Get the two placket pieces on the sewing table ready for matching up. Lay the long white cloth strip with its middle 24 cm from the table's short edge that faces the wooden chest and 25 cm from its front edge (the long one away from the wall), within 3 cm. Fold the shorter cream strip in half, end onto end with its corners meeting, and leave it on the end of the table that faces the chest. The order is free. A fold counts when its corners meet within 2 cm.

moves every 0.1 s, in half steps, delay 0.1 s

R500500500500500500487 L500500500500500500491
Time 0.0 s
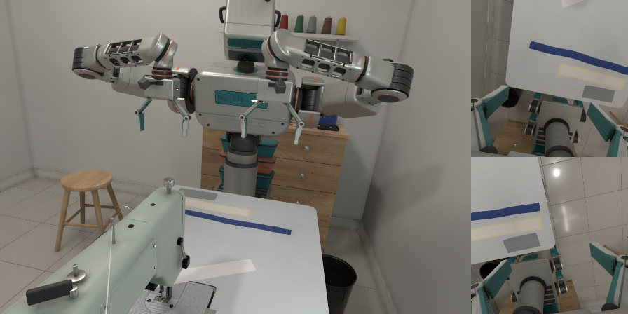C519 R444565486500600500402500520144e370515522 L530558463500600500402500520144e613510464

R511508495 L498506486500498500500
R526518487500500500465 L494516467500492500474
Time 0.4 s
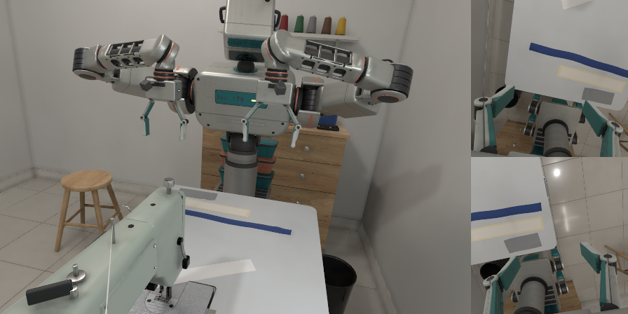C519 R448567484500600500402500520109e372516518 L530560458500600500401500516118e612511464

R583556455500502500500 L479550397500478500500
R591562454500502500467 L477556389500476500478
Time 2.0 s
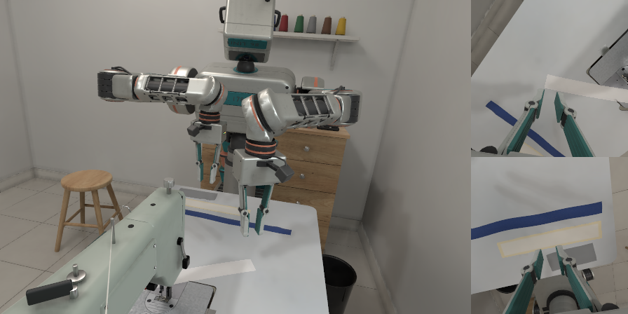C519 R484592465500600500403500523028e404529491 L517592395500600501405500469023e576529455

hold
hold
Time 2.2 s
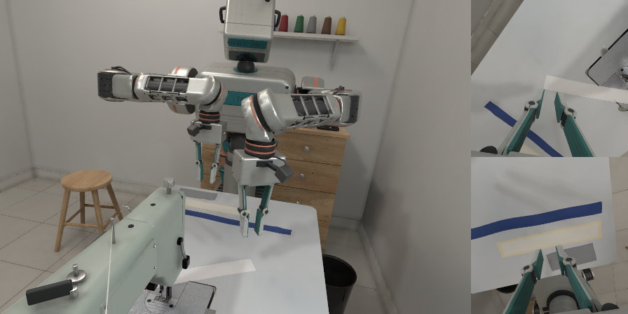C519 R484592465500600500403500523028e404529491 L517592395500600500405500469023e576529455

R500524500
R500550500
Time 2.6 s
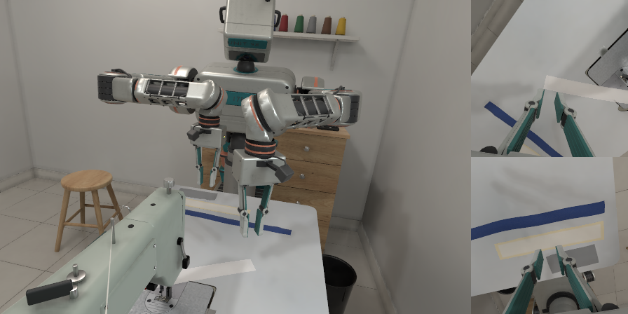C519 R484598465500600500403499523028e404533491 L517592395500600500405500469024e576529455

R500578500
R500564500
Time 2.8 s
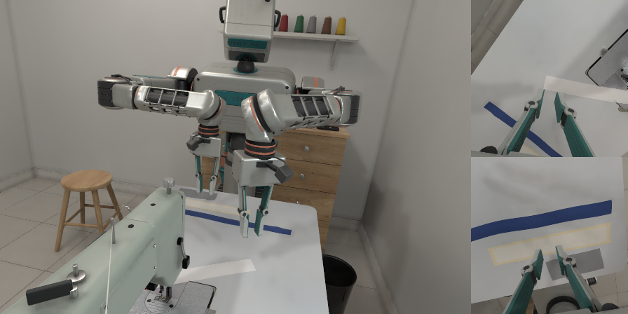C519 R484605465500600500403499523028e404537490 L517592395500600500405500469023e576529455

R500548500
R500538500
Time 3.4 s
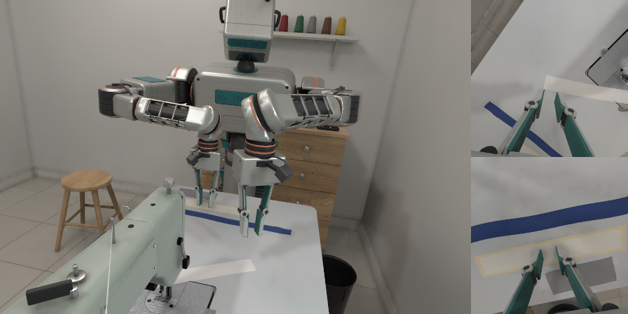C519 R484613465500600500403500523028e404542490 L517592395500600500405500469023e576529455

hold
hold
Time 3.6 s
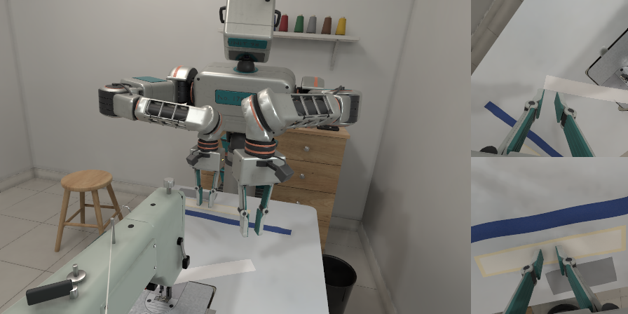C519 R484613465500600500403500523028e404542491 L517592395500600500405500469023e576529455

hold
hold
R499512502500500500490
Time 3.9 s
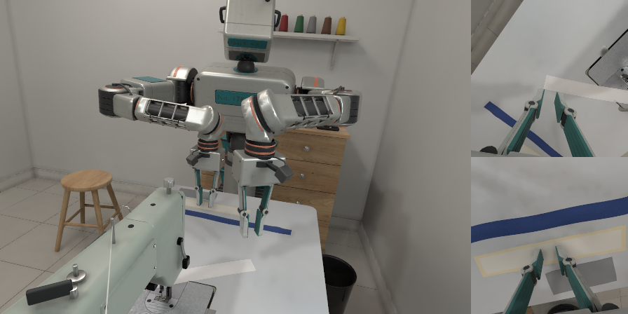C519 R484613465500600500403500523028e404542490 L517592395500600500405500469023e576529455

R499514502500500500490
R499514502500500500490
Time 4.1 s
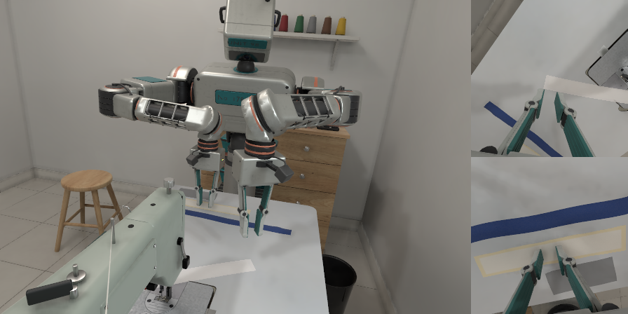C519 R484613465500600500403500523019e404542491 L517592395500600500405500469023e576529455

R499514502500500500490
R497514500500500500491
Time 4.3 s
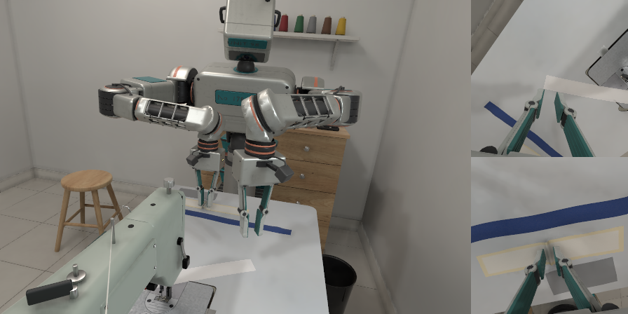C519 R484613465500600500403500523017e404542491 L517592395500600500405500469023e576529455

R497514500500500500491
R497512500502500501495
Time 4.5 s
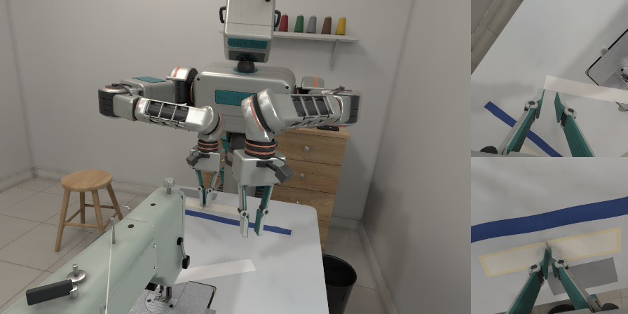C519 R484614465500600500403500523007e404542491 L517592395500600500405500469023e576529455

hold
R500510500
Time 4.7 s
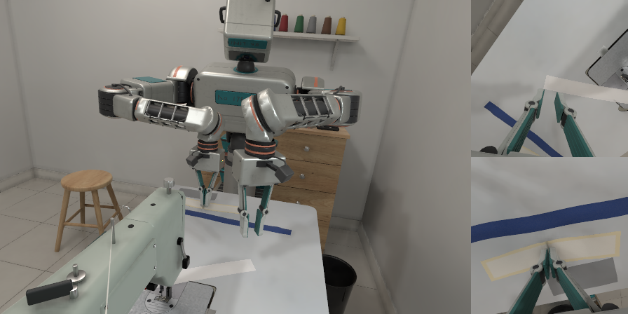C519 R484614465500600500403500523001e404542491 L517592395500600500405500469023e576529455

R500510500500500500500
hold
hold
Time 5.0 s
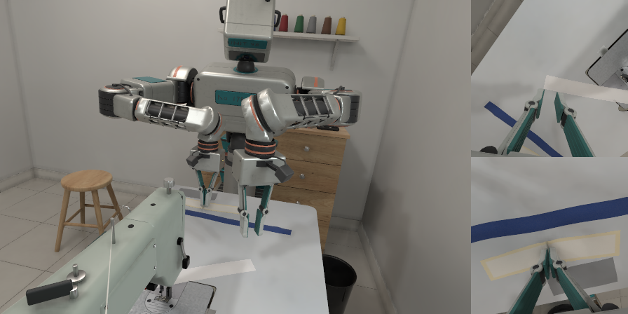C519 R484614465500600500403500523001e404542490 L517592395500600500405500469023e576529455

R499492502
R499470502e497488500
R497436500e497466500
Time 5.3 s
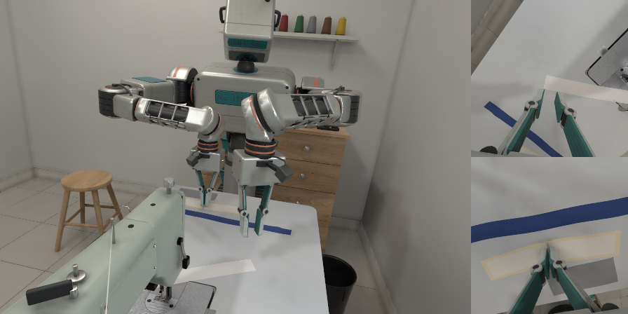C519 R484613465500600500403500523001e404542490 L517592395500600500405500469023e576529455

R500406500e499446502
R500388500e502432501
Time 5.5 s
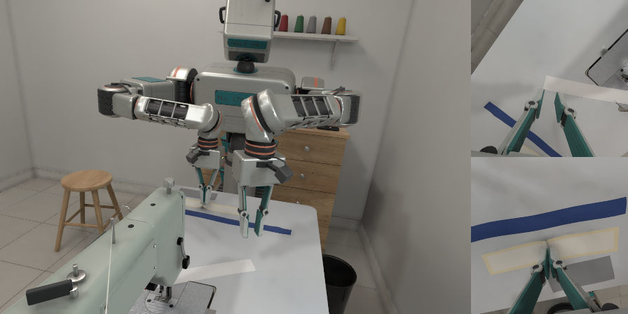C519 R484606465500600500403500523001e403538491 L517591395500600500405500469023e577529455

R500384500
R500384500
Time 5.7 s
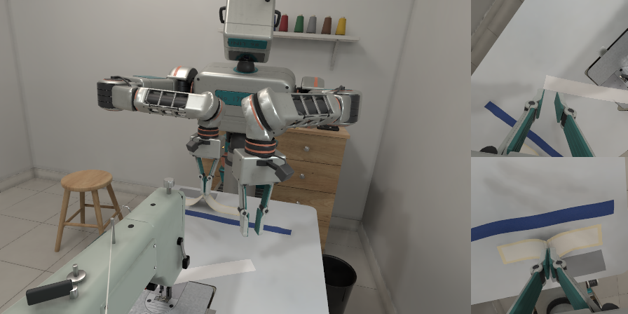C519 R484598465500600499403500523001e404532491 L517591395500600500405500469024e576529455

R500386500
R502400501
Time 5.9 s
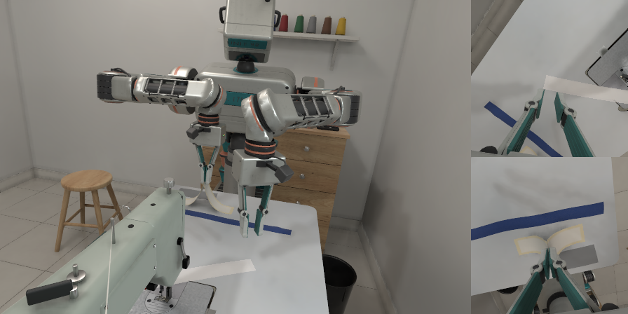C519 R484586465500600500403500523001e404526491 L517592395500600500405500469023e577529455

R502420501
R500450500
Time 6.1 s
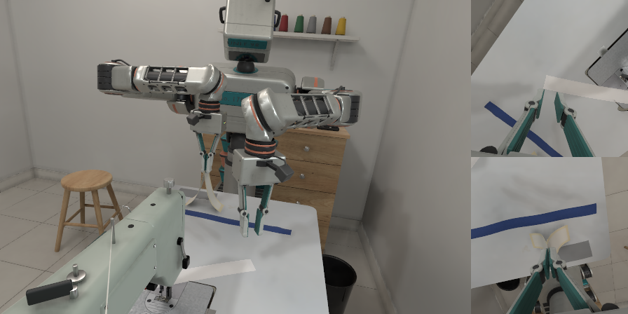C519 R484580465500600500403500523001e404521492 L517591395500600500405500469023e577529455

hold
hold
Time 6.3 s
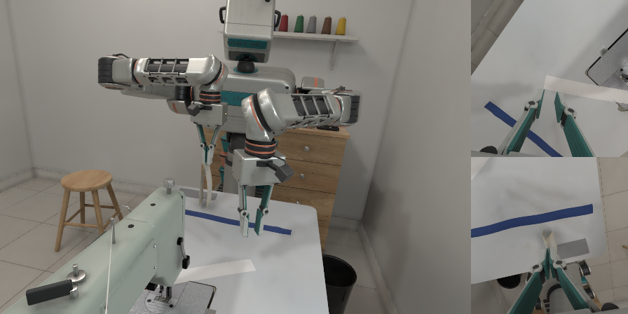C519 R484576465500600500403500523001e405519492 L517592395500600500405500469023e577529455

hold
L500500500
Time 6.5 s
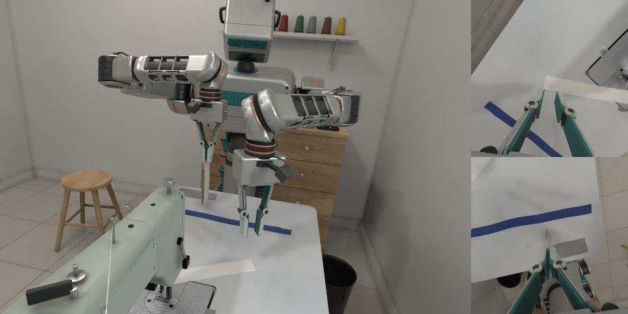C519 R484576465500600500403500523001e405518492 L517592395500600500405500469023e577529455

hold
hold
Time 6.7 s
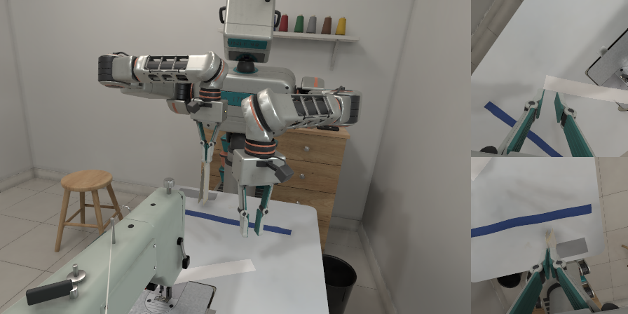C519 R484576465500600500403500523001e405518492 L517592395500600500405500469023e577529455

hold
R503502500
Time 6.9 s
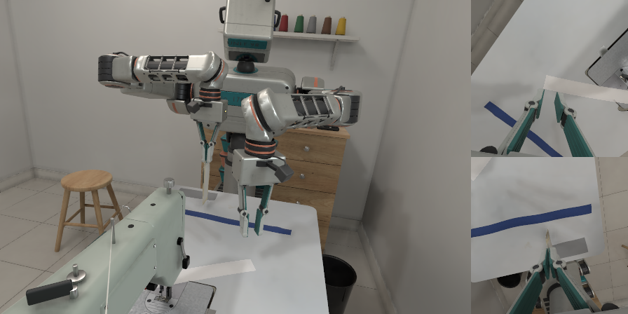C519 R484575465500600500403500523001e405518492 L517592395500600500405500469023e577529455

R515510496
R532522493
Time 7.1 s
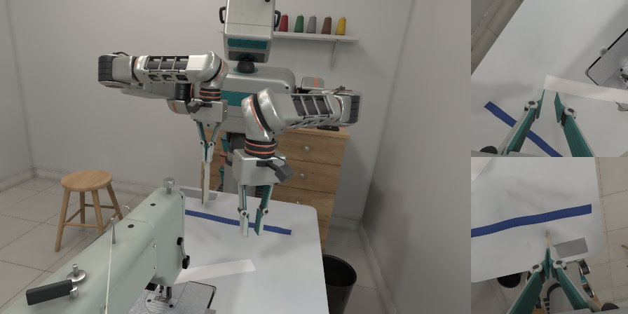C519 R484576465500600500403500523001e405519492 L517592395500600500405500469023e577529455

R552536488e549528476
R570550483
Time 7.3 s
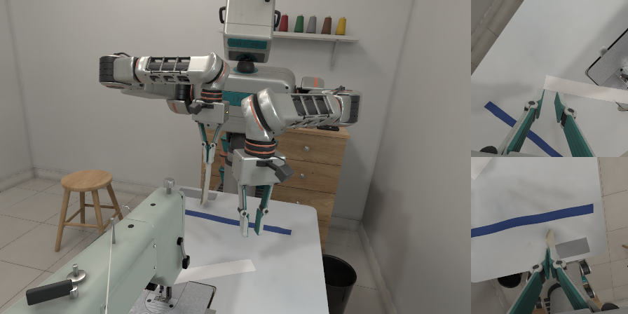C519 R488578464500600500403500523001e409520490 L517592395500600500405500469023e577529455

R579560482
R581568481
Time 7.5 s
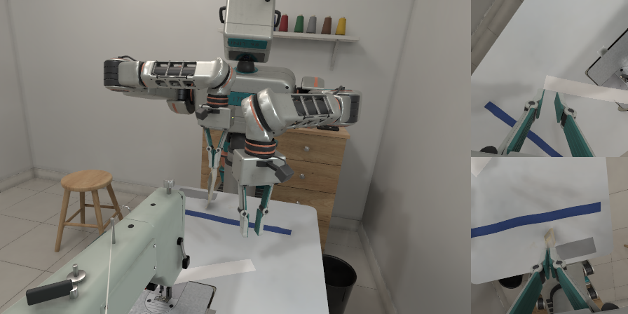C519 R495583463500600501403499523001e415523488 L517592395500600500405500469023e576529455

R580574480
R577576481
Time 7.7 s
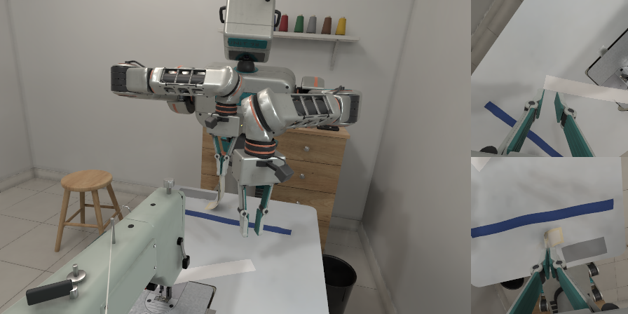C519 R500587461499600501403499523001e421527486 L517592395500600500405500469023e576529455

R576578482
R572578484
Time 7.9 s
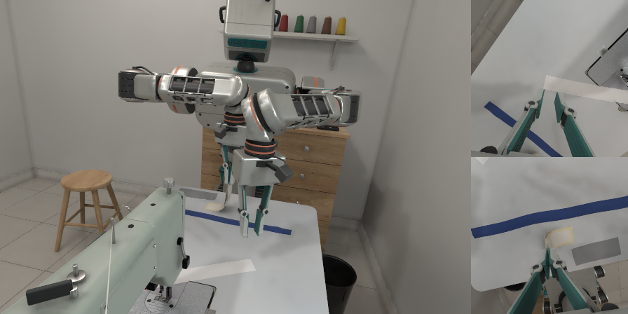C519 R506594460499600501403499523001e428530484 L517592395500600500405500469023e576529455

R564570486e561550489
R555560487e553546493
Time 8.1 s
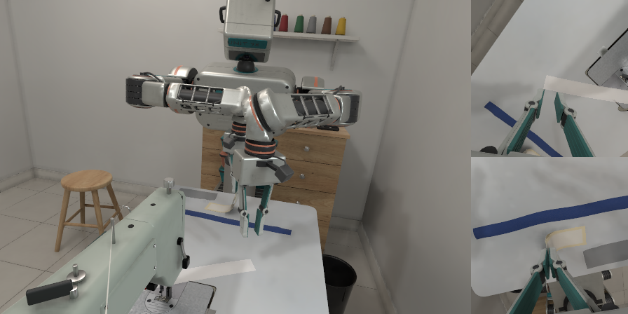C519 R512600459499600501403499523001e433534483 L517592395500600500405500469023e576529455

R544548489
R536540491
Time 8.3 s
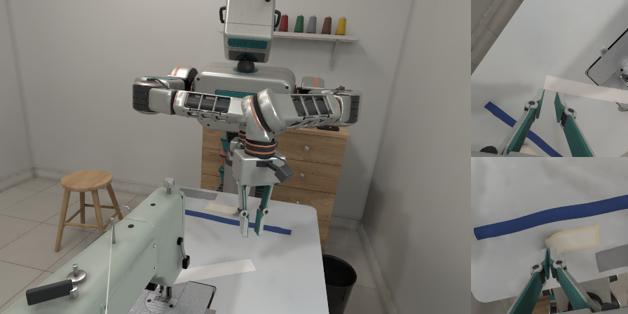C519 R517605457500600501403500523001e437538483 L517592395500600500405500469023e576529455

R529534493
R523528494
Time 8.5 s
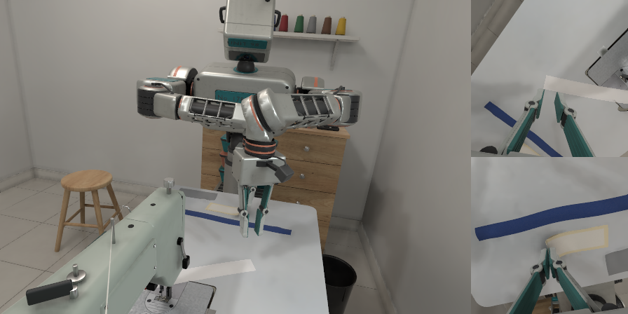C519 R520608457500600500403500523001e440540483 L517591395500600500405500469023e576529455

R517518497
hold
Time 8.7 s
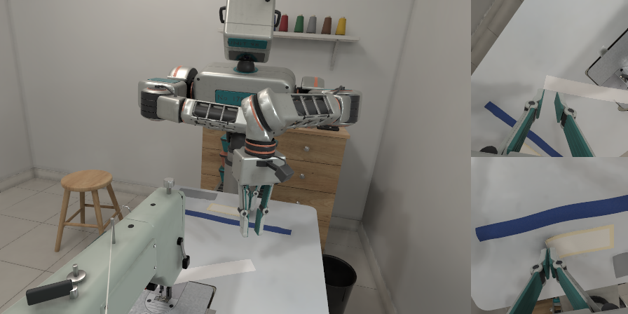C519 R521611456500600500403500523001e442541483 L517592395500600500405500469023e576529455

hold
hold
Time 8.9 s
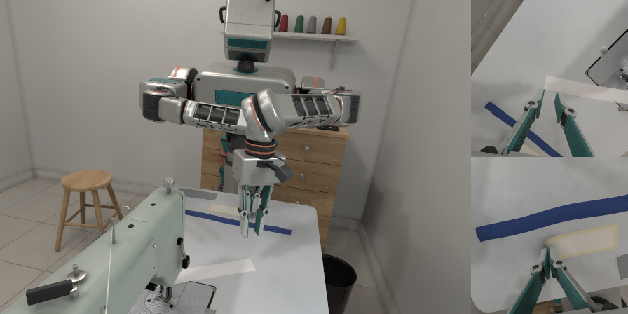C519 R522611456500600500403500523001e442541483 L517592395500600500405500469023e576529455

hold
R500500500500500500538
hold
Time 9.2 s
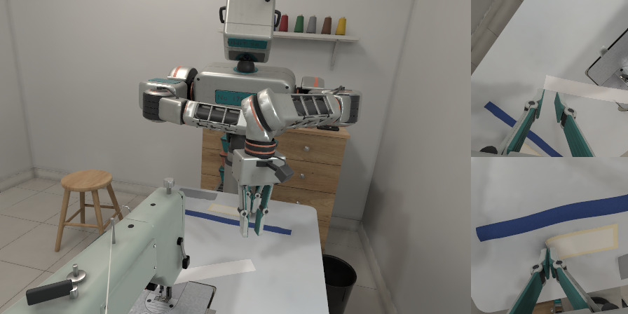C519 R522611456500600500403500523001e442541483 L517592395500600500405500469023e576529455

hold
hold
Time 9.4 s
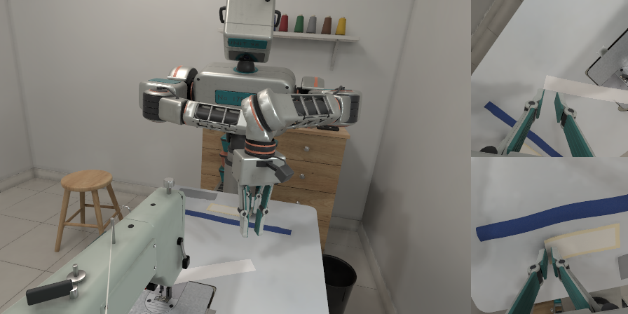C519 R522611456500600500403500523033e442541483 L517592395500600500405500469023e576529455

hold
hold
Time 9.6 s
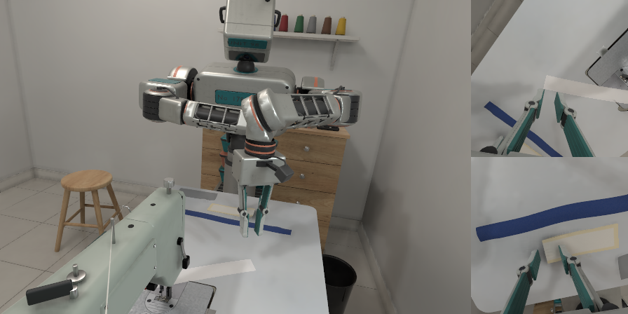C519 R522611456500600500403500523040e442541483 L517592395500600500405500469023e576529455

R500496500
R500476500
R494450501500500500503
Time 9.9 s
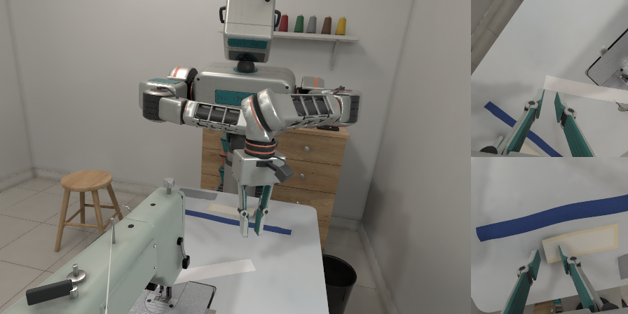C519 R522610456500600500403500523040e442540483 L517592395500600500405500469023e576529455

R478422507
R455406515500500500506
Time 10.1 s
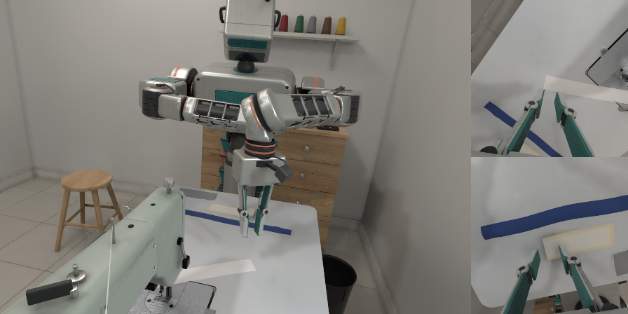C519 R521604456500600500403500523043e441537483 L517592395500600500405500469023e576529455

R425414523e422450507
R401430533502500501505e398462514
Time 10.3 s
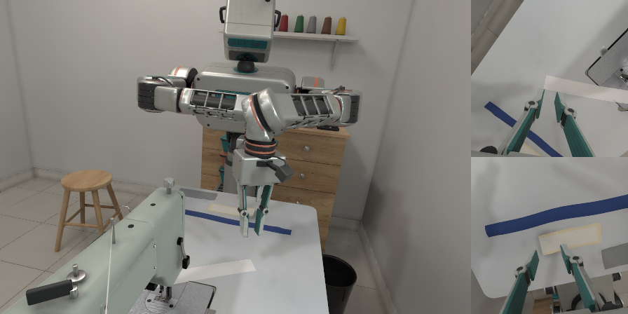C519 R516596458500600499403500523046e435532483 L517592395500600500405500469023e576529455

R383448538e383474521
R376458541502500501504
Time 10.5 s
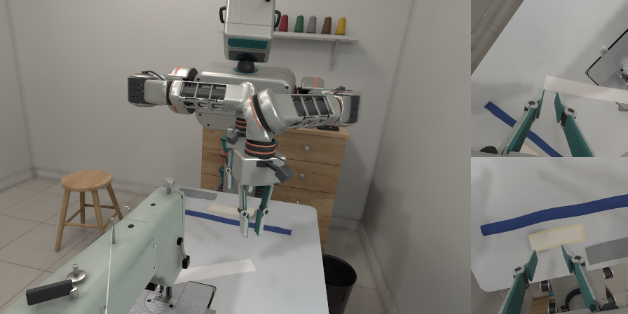C519 R507592461500600499403500523051e426529484 L517592395500600500405500469023e576529455

R373462543
R373466543502500501504
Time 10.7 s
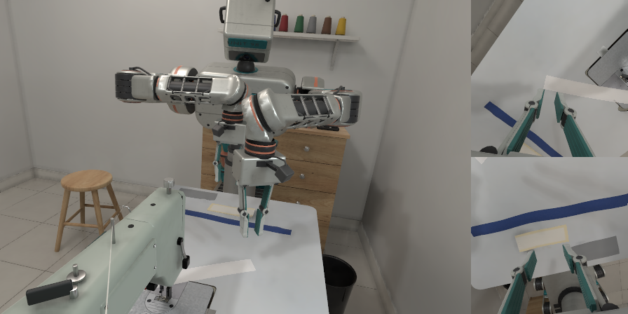C519 R497588464500600499403501523055e415527487 L517592395500600500405500469023e576529455

R371466542
R371466542502500501505
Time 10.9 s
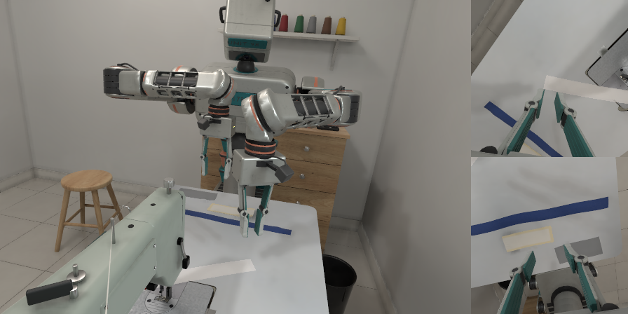C519 R486586467500600499403501523059e405525491 L517592395500600500405500469023e576529455

R371466544e384484568
R371466544502500501504e388486576
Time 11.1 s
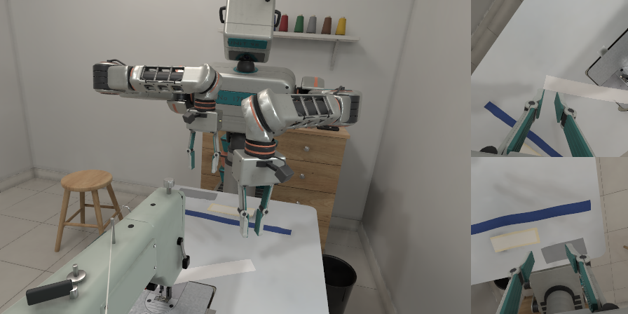C519 R475583471501600499403501523064e395524497 L517592395500600500405500469023e576529455

R375468542e395486580
R380468538e404484584
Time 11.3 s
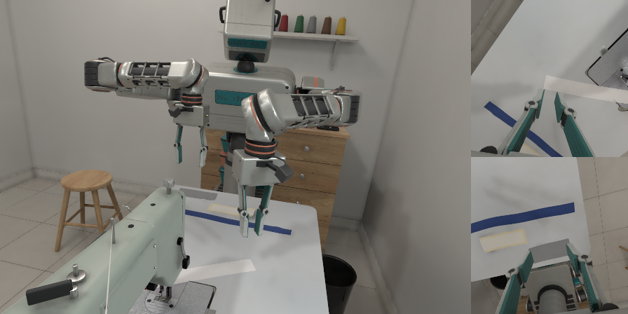C519 R462579475501600499403501523068e385523503 L517592395500600500405500469023e576529455

R399474532
R421478525
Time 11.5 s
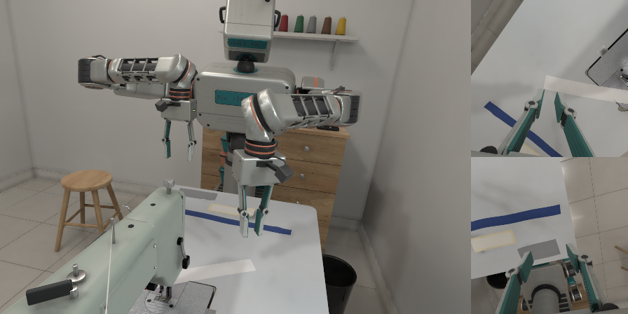C519 R454577478501600499403501523068e378522510 L517592395500600500405500469023e576529455

R451488517
R477494508502500501503
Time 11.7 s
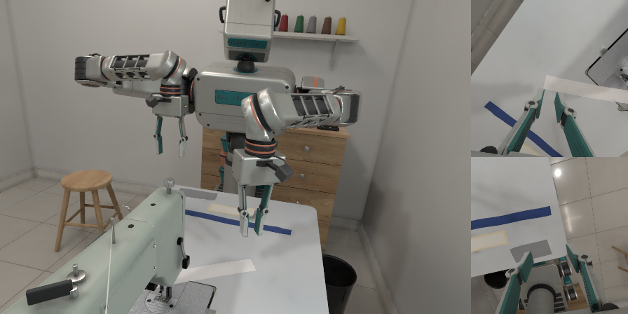C519 R451576479501600499403501523068e374521514 L517592395500600500405500469023e576529455

R493498503502500501503
hold
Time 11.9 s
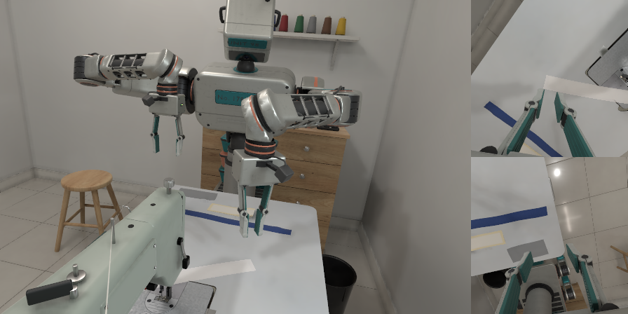C519 R450576479501600500403501523071e374521515 L517592395500600500405500469023e576529455

hold
hold
hold
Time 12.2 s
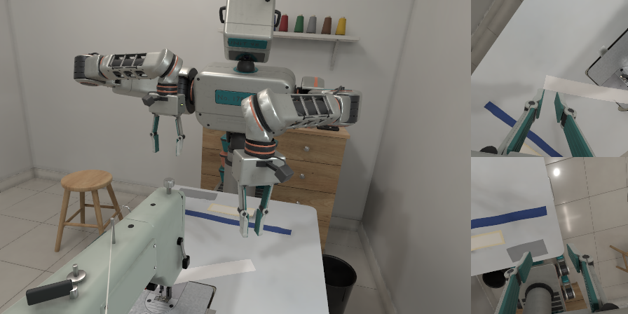C519 R450576480500600500403500523071e374521515 L517592395500600500405500469023e576529455

L500524500
L498550499
L498578499500502500500
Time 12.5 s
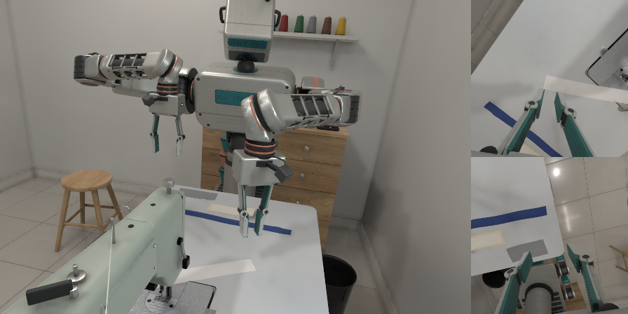C519 R450576480500600500403500523071e374521515 L517593395500600500405500469024e576531455

L498586496
L497580498
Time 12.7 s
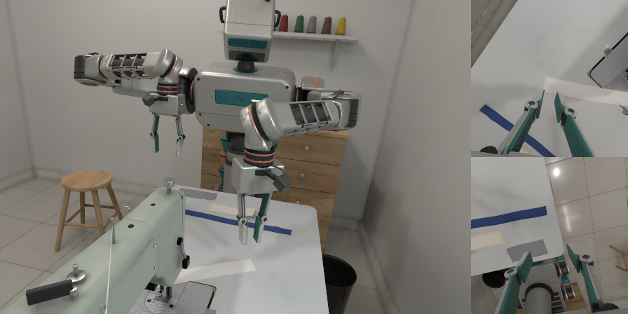C519 R450576479500600500403500523071e374521515 L517600395500600500405500469023e576535455

L498564499
L498548499
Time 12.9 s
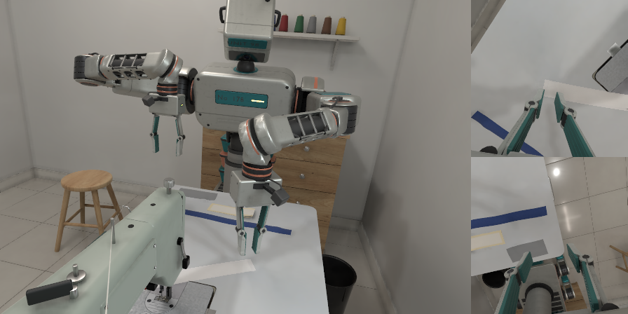C519 R450576479500600500403500523071e374521515 L517607395500600500405500470023e576538455

L500538500
L500528500
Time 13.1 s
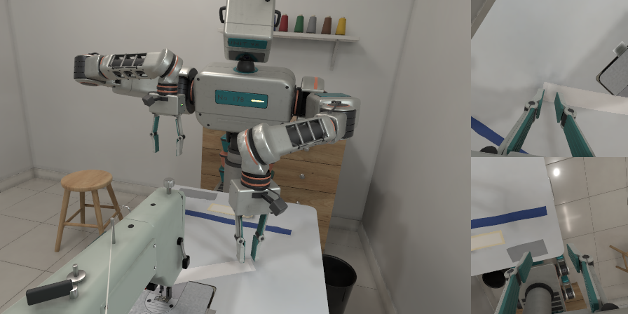C519 R450576479500600500403500523071e374521515 L517611395500600500405500470023e575540455

L500524500
L500516500
